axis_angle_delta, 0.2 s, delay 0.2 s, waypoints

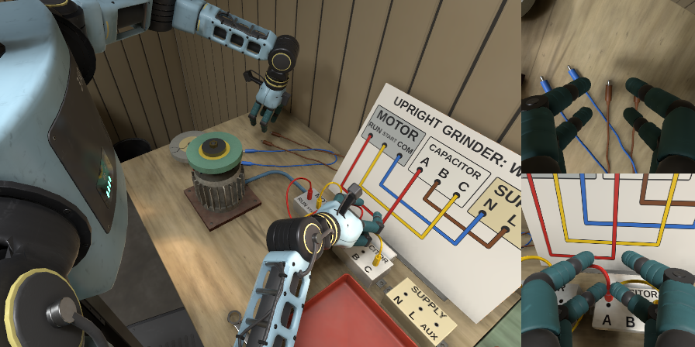R 529 -36 922, 82 30 -48, 33 -94 -1, 27, tips 19 -22 131, 19 22 131, -19 9 128, -19 -9 127. L 464 378 890, -16 20 -97, 76 65 1, 34, tips 19 25 130, 19 -25 131, -19 -26 131, -19 25 131. Base. Camera 216 -342 1453, 22 66 -72, 95 -33 -2

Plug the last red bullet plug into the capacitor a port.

right position: -0.2 0.1 -2.6; rotation: 0.30 -0.95 -0.05 0.5; gripper: 2.7; thumb: 0.0 0.0 0.0; middle: 0.0 -1.5 -0.8; ring: 0.0 1.4 -0.8
left position: 0.0 0.1 0.0; rotation: -0.40 -0.48 0.78 0.8; gripper: 3.4; thumb: 0.0 0.0 0.0; index: 0.0 0.0 0.0; middle: 0.0 0.1 0.0; ring: 0.0 0.0 0.0
base: 0.0 0.0 0.0
